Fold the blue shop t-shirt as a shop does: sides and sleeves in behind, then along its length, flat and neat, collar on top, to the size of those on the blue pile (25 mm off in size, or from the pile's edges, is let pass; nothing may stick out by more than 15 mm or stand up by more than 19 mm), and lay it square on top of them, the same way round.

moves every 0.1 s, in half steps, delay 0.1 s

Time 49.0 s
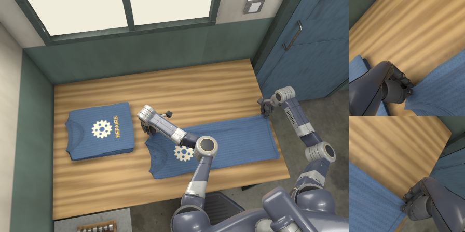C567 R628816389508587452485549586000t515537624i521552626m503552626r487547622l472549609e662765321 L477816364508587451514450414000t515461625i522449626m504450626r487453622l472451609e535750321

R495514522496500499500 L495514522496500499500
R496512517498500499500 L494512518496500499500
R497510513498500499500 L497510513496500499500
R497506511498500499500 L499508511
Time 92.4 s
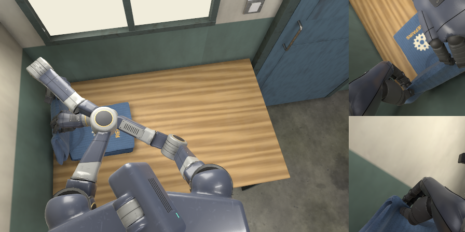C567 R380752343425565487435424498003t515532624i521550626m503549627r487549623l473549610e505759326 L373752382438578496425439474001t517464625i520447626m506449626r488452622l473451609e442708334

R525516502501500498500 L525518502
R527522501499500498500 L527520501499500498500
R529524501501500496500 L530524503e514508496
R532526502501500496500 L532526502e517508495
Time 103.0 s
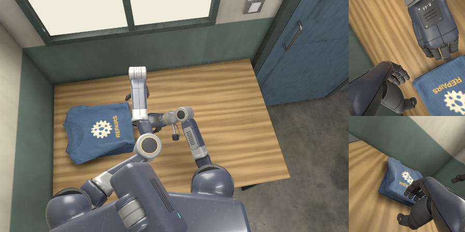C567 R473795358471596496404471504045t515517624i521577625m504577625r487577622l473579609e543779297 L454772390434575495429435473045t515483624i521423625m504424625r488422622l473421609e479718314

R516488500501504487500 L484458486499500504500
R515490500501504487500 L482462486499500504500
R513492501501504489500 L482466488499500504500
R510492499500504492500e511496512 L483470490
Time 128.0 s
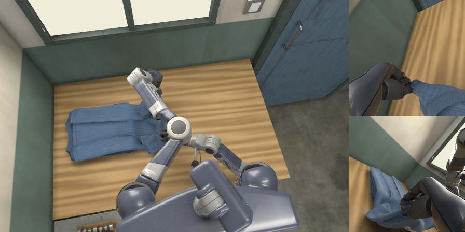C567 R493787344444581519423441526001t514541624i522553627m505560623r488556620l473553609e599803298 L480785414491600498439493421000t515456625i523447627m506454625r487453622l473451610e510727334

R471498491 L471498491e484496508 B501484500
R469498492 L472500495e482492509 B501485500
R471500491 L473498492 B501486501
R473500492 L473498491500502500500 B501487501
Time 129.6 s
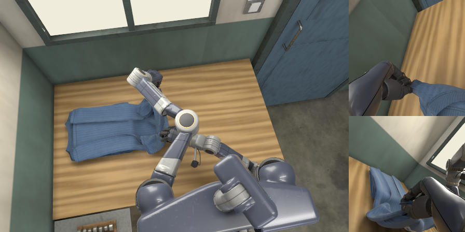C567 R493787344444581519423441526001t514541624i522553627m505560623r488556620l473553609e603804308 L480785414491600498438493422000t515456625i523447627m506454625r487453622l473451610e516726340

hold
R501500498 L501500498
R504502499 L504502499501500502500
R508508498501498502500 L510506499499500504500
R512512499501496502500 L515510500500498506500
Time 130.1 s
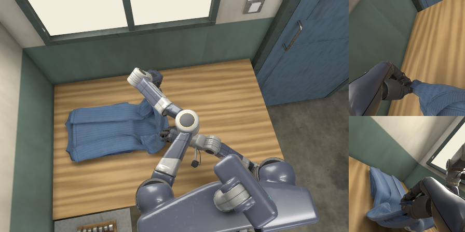C567 R494788345444581519424441526001t514541624i522553627m505560623r488556620l473553609e604804305 L481785414490600498438492422000t515456625i523447627m506454625r487453622l473451610e517726340

R517516502500494500500 L519516501501498510500
R519518501501492502500 L523520502499498513500
R523520502501492504500 L526522504498498515500
R527524501501492502500 L530526503498498515500
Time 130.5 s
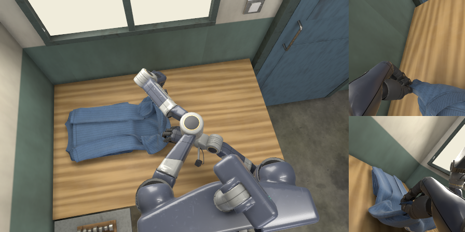C567 R497791345442580517423440523001t514541624i522553627m505560623r488556620l473553609e607804302 L484789415484599497440488421000t515456625i523447627m506454625r487453622l473451610e521729338

R528526503501490502500 L532528504500498515500
R528528503501490504500 L533528506500498516500
R530528503501490504500 L533528506498498517500
R529528501501492502500 L532528504498498517500e517524487
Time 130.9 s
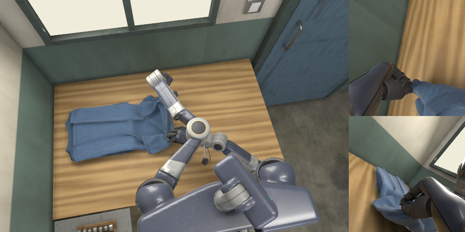C567 R502797346439578513424438517001t514541624i522553627m505560623r488556620l473553609e619800305 L491795416472596496443480420000t515456625i523447627m506454625r487453622l473451610e527735335

R527526501501492502500e549468522 L532528504498498517500e517522485
R526526504501490502500e542470520 L532528504498496517500
R528528503501490502500e533478508 L532530504500498516500
R528526503501492502500e520488491 L530528505500498515500
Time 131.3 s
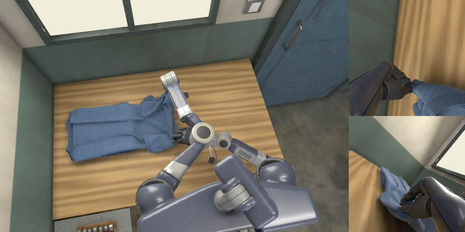C567 R509803347437577510424436512001t514541624i522553627m505560623r488556620l473553609e630793310 L498801417460591493448471420000t515456625i523446627m506454625r487453622l473451610e531741331

R527526501499492502500e511500479 L532530502500498515500t505462479
R527526501499492502500 L532528504500498516500
R525526502501492502500 L532528504500498515500
R525524502501494502500 L530528505500498515500
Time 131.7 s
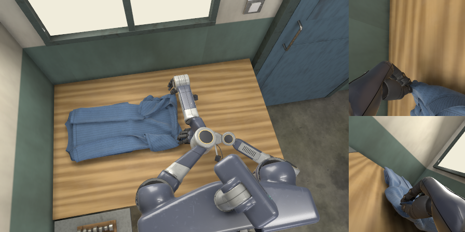C567 R516810348435576505425434507000t514541624i522553627m505560623r488556620l473553609e633792304 L505809419448585491454464419000t515456625i523446627m506454625r487453622l473451610e533748329

R527524501500494500500 L531528507500498515500
R527524501500492500500 L530528505500498515500
R523522502500492500500 L526524504499498513500
R519520501500494500500 L521520503501498510500
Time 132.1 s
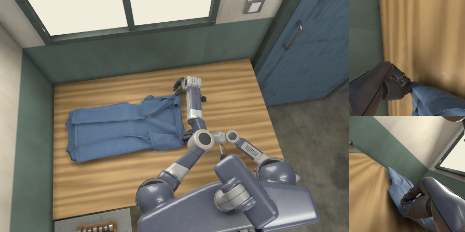C567 R521814349434575503425434504000t514541624i522553627m505560623r488556620l473553609e633793300 L511814420440579490459459419000t515456625i523446627m506454625r487453622l473451610e531752329

R517516502500496500500 L517516504500498508500
R513510501500496500500 L515512500500500506500
R508506498 L508506500501500504500
R503504497 L504504499501500502500
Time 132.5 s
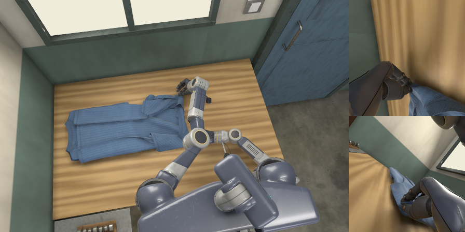C567 R525818350433574500426433500000t514541624i522553627m505560623r488556620l473553609e633794298 L516818421435575489463455418000t515456625i523446627m506454625r487453622l473451610e526754332

hold
R499500498
L499498496
hold
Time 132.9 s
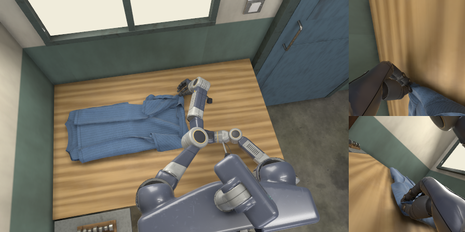C567 R526819350433574500426433501000t514541624i522553627m505560623r488556620l473553609e633794298 L516819421434574489464455418000t515456625i523446627m506454625r487453622l473451610e525754332

hold
hold
R501498498t506536480m500494498 L499496498
R501496498t505524488i498485493m500499499r500504501l498505501 Lt503476488i497516493m499501498r499493501l499495500
R501496498t502498498i499506500m500508501r500511501l498515501 L499494498t501503498i499494500m499485502r499484501l497480501
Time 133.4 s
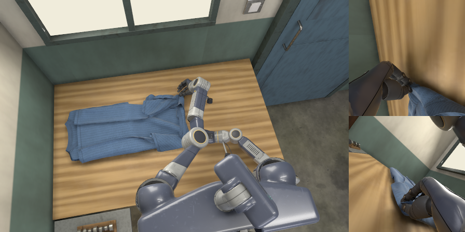C567 R526819350433575500425433501000t513541624i522553627m504560623r488556620l473553609e633794298 L516819421434574489463455418000t515456625i523446627m506454625r487453622l473451610e525754332

R501496498t502480500i499518499m500513501r500516501l499520500 L499494498t500521500i499482499m500474500r500476500l499475500
R501496498t502476501i499519500m500513502r500512501l501517499 L501494498t501524501i499480499m499478501r500482500l501483500
R499494498t501478501i500517498r500509500l501510499 L501494498t500524500i499483498m499485499r501491499l501492499
R499494498t500492500i500507499m500503500l501505499 Lt500511499i499494499r501494499l501495499
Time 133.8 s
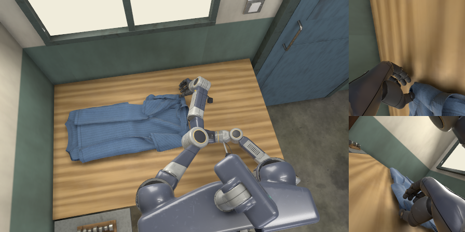C567 R526818349433575500425433500034t515523624i521571626m504573625r488571622l472573610e633793298 L517818422434574489463455418031t515475625i521429626m505430626r487430622l472428610e525753332

R499496498i500501499 L499494496t500503500i500499500
R500496500 L499494496m500499500
R502494499 L501494498
L501494498
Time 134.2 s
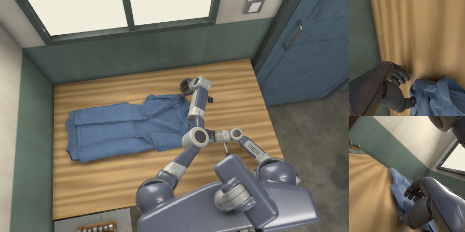C567 R527817350433575500425433501041t515519624i521574625m504575625r488575621l473576609e634793298 L517817422434574489463455418041t515481625i521425625m504426625r488425621l472423609e526753332

R501496498 L503492497499500498500
R506492498 L508486498499500496500
R508488500501500498500 L512480499499502496500
R513486501501500496500e517486510 L516472500500502494500
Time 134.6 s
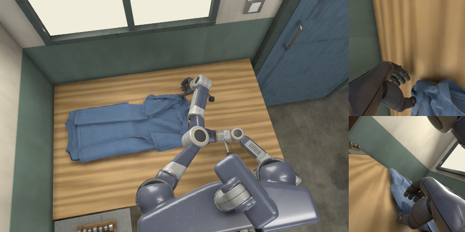C567 R528816350433575500425433500041t515519624i521574625m504575625r488575621l473577609e634792298 L519815422435575488462455419041t515481625i521425626m504426625r488425621l472423609e526752333

R515484500e520484511 L518466499500504492500
R517480502501500496500e519484508 L510458497496506493500
R519476501500500494500 L500452494492508494500
R519474501500500492500 L491444490493510496500
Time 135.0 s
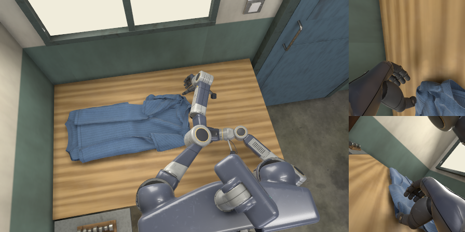C567 R532811351437577500423437500041t515519624i521574625m504575625r488575621l473577609e640788300 L522806422439579489456455422041t515481625i521425626m504426625r488425621l472423609e528746333

R517474502500502492500 L487442483491512498500
R515474502499504490500 L482440480489514499500e515464494
R515474500498506486500 L477438477489514499500e514462496
R513474501498508486500 L475440475489512499500e511466493
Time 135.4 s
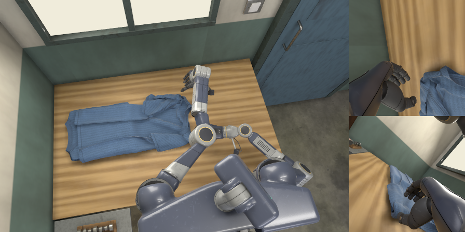C567 R536807351442582501418442502041t515519624i521574625m504575625r488575621l473577609e644784302 L519795419439579490449451429040t515481625i521425626m504426625r488425621l472423609e531741331

R511474503500508485500 L475442474489512499500e507470496
R510474506500508484500 L473444474489512499500e504466499
R509476504498508484500 L473444476489512499500
R509476504498508486500e521450534 L474446478490512501500
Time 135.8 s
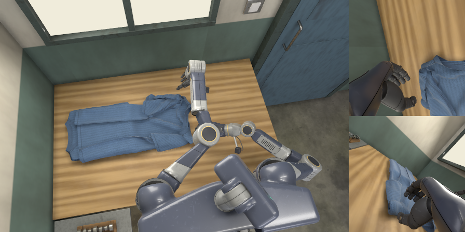C567 R539801353453588504412453508041t515519624i521574625m504575625r488575621l473577609e650775308 L514782414439579490442447438040t515481625i521425626m504426625r488425621l472423609e534734330

R507474502500506485500 L472448478492510502500
R505474503498506486500 L470450479492508502500
R503474503496508486500 L467450477490508503500
R502474501496508485500 L463450477490510503500
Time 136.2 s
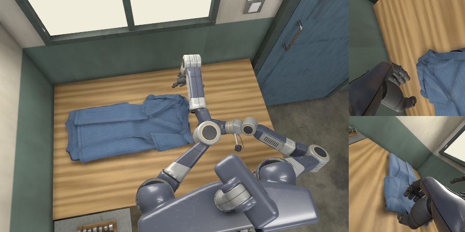C567 R542796354464593504408464514041t515519624i521574625m504575625r488575621l473577609e654761318 L507769409437577489437442448040t515481625i521425626m504426625r488425621l472423609e534726330

R502472501494506485500 L463450477490510501500
R502472501495506487500 L461452477490510501500
R501474502495506487500e498454533 L459454478492510502500
R501476502495506487500e494452534 L461458477492508502500
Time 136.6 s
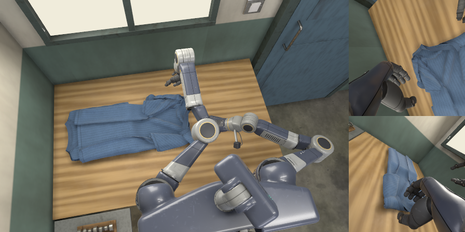C567 R543790355475597502405475520041t515519624i521574625m504575625r488575621l473577609e654751325 L499759405436576489434438457040t515481625i521425626m504426625r488425621l472423609e531721331

R501476502495506487500 L461462477492508502500
R498478501495506489500 L464466480494508502500e486478508
R498482501496504491500 L471472483494506500500e485478506
R498486499496502493500 L476476486494504502500
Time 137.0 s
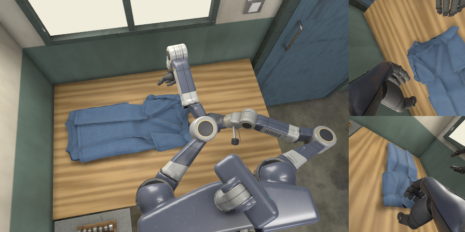C567 R543786355482598499405483524041t515519624i521574625m504575625r488575621l473577609e653744330 L492752401435575489432436464040t515481625i521425626m504426625r488425621l472423609e530717332

R498488499498502494500 L480482489496504501500
R499492498499502496500 L485488491
R499494498 L490492494
L495496495498500501500
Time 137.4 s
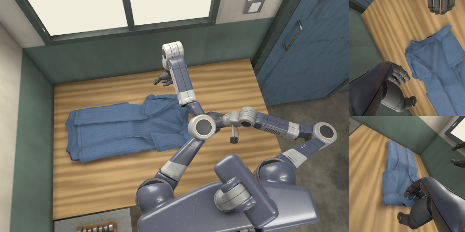C567 R543784355486599498404487526041t515519624i521574625m504575625r488575621l473577609e651740333 L488749400434575489432435467040t515481625i521425626m504426625r488425621l472423609e528715332

hold
hold
hold
R496500499 L498502499502500499500t500496499i500502500r500502500l500502500
R492500500 L496504501503498497500t500491498i500504499m500502499
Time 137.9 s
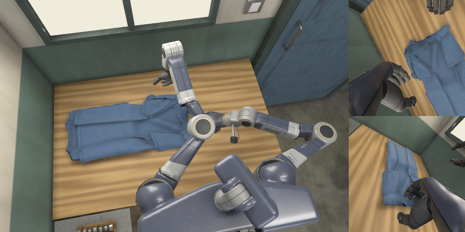C567 R543784356486599498404487526041t515519624i521574625m504575625r488575621l473577609e651740333 L488749399434574488432434467040t515481625i521426626m504426625r488425621l472423609e527715332

R486502502499498498500 L491510504503496495500t500496500i500502500m500501500
R482504503501496498500 L488514509504494493500t500493499i500503499m500502500
R477506506501494498500 L485520512508492490500t500504501i500499501
R471508508501492498500 L479526516509490487500i500499500
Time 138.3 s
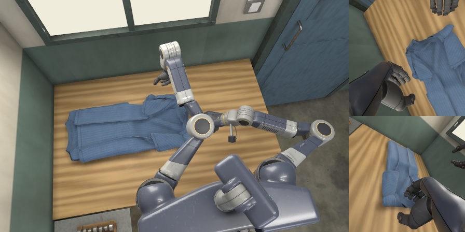C567 R541784356487599498404488525041t515519624i521574625m504575625r488575621l473577609e649740336 L487751401437577488431437464032t515474624i521429625m504427625r488427621l472425609e526715333

R465510509501492498500 L478532518509488485500
R464512511501492498500 L476536521510486483500
R464516511501490498500 L476540521512484482500
R464518511503490497500e463502532 L476540521512484482500
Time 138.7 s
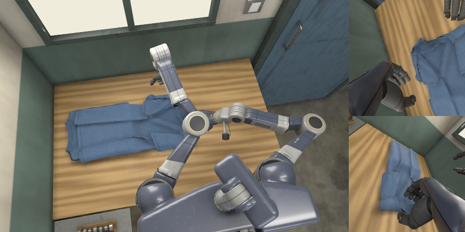C567 R534787359489599498402490519041t515519624i521574625m504575625r488575621l473577609e642741344 L483758406447584488428448454036t515478625i521428625m504428625r488427621l472425609e522717336

R466518511503490497500 L476540519512486482500
R468520510501490498500 L475542517511486480500
R471522509501490498500 L479544516514486482500
R473522509503490497500 L480544518514484482500
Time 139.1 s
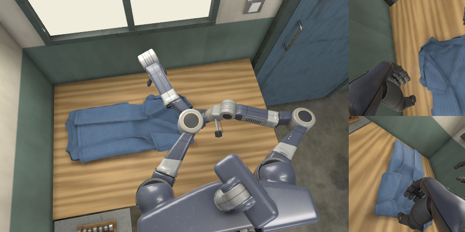C567 R527791362491600498401492511041t515519624i521574625m504575625r488575621l473577609e634742350 L478768411460591490428463441036t515478625i521428625m504428625r488427621l472425609e517720339

R475522508503490497500 L481544515512484482500
R477524508501492498500 L481544513510484483500
R479524507501492496500 L485546512508484483500
R481524507501492496500 L485546512508482483500
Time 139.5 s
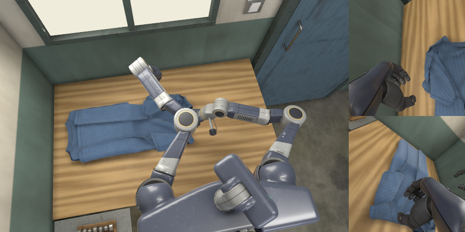C567 R522797365494600499400494503041t515519624i521574625m504575625r488575621l473577609e627745354 L475778415474596494432478430036t515478625i521428625m504428625r488427621l472425609e514724341

R482528509501492498500e474510511 L487548512507480486500e479516507
R484530508501494498500 L487550512505478486500
R485532506501494498500 L488548509507480486500
R487534505501494498500 L487548507507480486500
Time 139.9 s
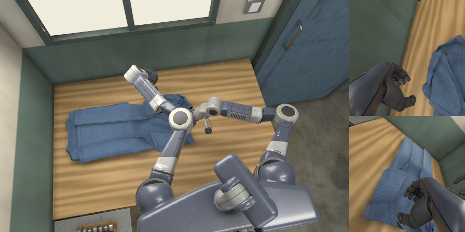C567 R517804367497600499400497497041t515519624i521574625m504575625r488575621l473577609e620748357 L472791418488599496443490418036t515478625i521428625m504428625r488427621l472425609e509729343

R491532504501494498500 L489544507505482488500
R493526504501496498500 L491538506504486491500
R494522502501498498500 L495530503504488491500
R496518501501498498500 L496524501504490493500
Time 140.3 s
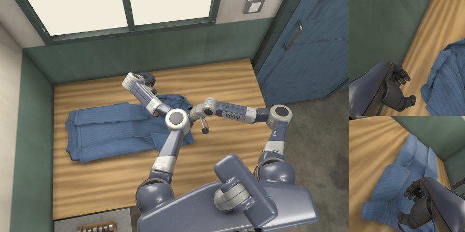C567 R516810368499600499400499493041t515519624i521574625m504575625r488575621l473577609e617751357 L470799420496600498452496412036t515478625i521428625m504428625r488427621l472425609e507733344

R498510501 L498514501503494495500
R500506500 L498508501501496498500
R499502498500498500500 Le494500502
R499500498e497496503
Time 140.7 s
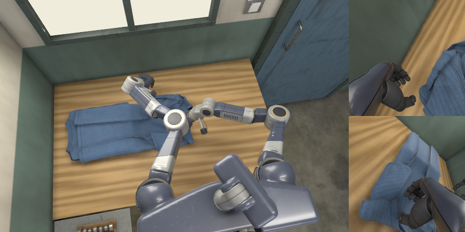C567 R515813369500600500400500492041t515519624i521574625m504575625r488575621l473577609e616752357 L470803421500600500457500410036t515478625i521428625m504428625r488427621l472425609e506735344

hold
hold
hold
hold
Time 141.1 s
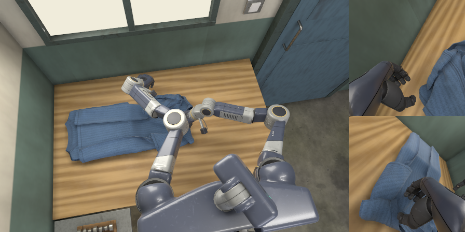C567 R515813369500600500400500491041t515519624i521574625m504575625r488575621l473577609e616752357 L470804421500600500457500409036t515478625i521428625m504428625r488427621l472425609e506735344

L501498498
R502498499 L503498497
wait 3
R499502498
R501508498
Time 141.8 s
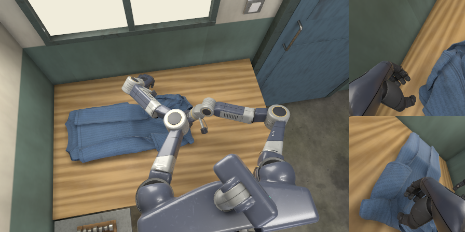C567 R515813369500600500400500491041t515519624i521574625m504575625r488575621l473577609e616752357 L470804421500600500457500409036t515478625i521428625m504428625r488427621l472425609e506735344

R501514496
R501516496
R501518496
R501520498
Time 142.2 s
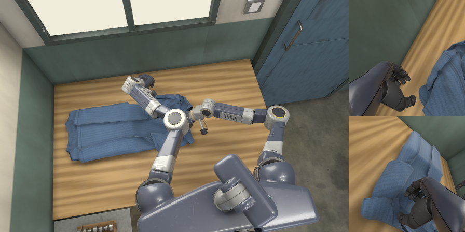C567 R515816369500600500400500491041t515519624i521574625m504575625r488575621l473577609e616753357 L470804421500600500457500410036t515478625i521428625m504428625r488427621l472425609e506735344

R501520498
R501518496
R501514498
R501508498
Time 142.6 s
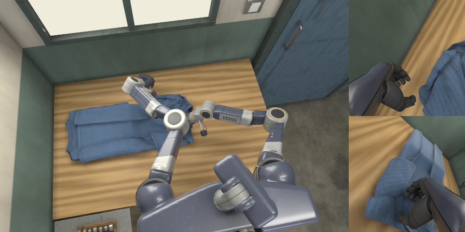C567 R516820368500600500400500491041t515519624i521574625m504575625r488575621l473577609e616756356 L470804421500600500457500410036t515478625i521428625m504428625r488427621l472425609e506735344

hold
Rt499501501
R499500498
hold
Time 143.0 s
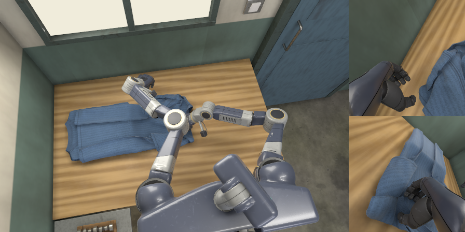C567 R516821368500600500400500491040t515519624i521574625m504575625r488575621l473577609e616757356 L470804421500600500457500410036t515478625i521428625m504428625r488427621l472425609e506735344

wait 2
Rt500506499i500496500m500496500r500496500l500494500
hold
Rt500506499i500496500m500496500r500496500l500495500
Ri500496500m500496500r500496500l500495500
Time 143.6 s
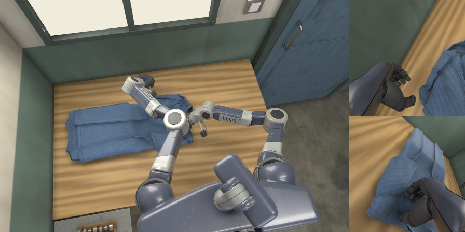C567 R516821369500600500400500491033t515524624i521571625m504572625r488572621l472572609e616757356 L470804421500600500457500410036t515478625i521428625m504428625r488427621l472425609e506735344

Rt500503500i500496500m500496500r500496500l500495500
Ri500496500m500496500r500496500l500495500
Rt500503500i500496500m500496500r500496500l500495500
Rt500503500i500496500m500496500r500496500l500495500
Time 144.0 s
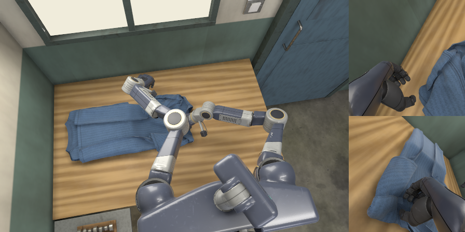C567 R516822369500600500400500491024t515527624i521566625m504567625r488567621l472566609e616757356 L470804421500600500457500410036t515478625i521428625m504428625r488427621l472425609e506735344

Rt500504500i501496500m500496500r500496500l500495500
Ri501496500m500496500r500496500l500495500
Rt500504500i500496500m500496500r500496500l500495500
Rt500504500i500496500m500496500r500496500l500495500
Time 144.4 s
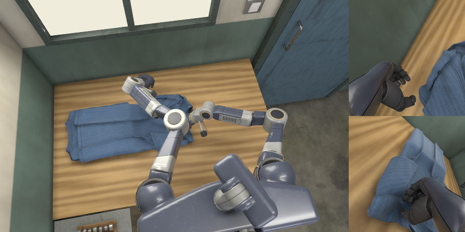C567 R516822369500600500400500491016t515531624i521561625m504562625r488562621l472559609e616757356 L470804421500600500457500410036t515478625i521428625m504428625r488427621l472425609e506735344

Rt500504500i500496500m500496500r500496500l500495500
Rt500504500i500495500m500496500r500496500l500495500
Rt500505500i500495500m500496500r500496500l500495500
Rt500505500i500495500m500496500r500496500l500495500
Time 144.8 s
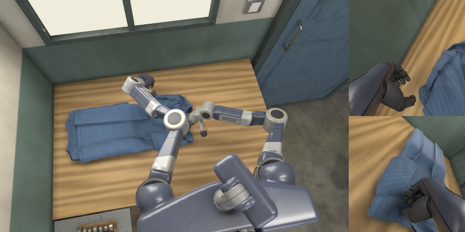C567 R516821369500600500400500491008t515534624i521557626m504558625r488557621l472554609e616757356 L470804421500600500457500410036t515478625i521428625m504428625r488427621l472425609e506735344

Rt500505500i500494500m500496500r500496500
Rt500506500i500493499m500496500r500496500
Rt500507499i500492498m500495500r500496500
Rt500509499m500495500r500495500
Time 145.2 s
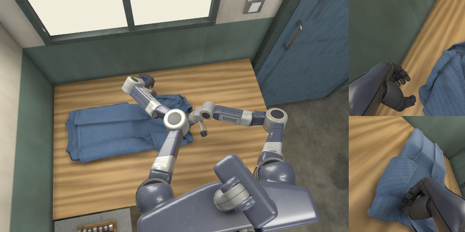C567 R516821369500600500400500491000t514537625i522553626m504552625r488552621l472549609e616757356 L470804421500600500457500410036t515478625i521428625m504428625r488427621l472425609e506735344

Rt501504499i499496499m500495500r500496500
Rt502516495i498490497m500497498
Rt504531486i497482492m500493495
Rt506542477i497476488m501490493
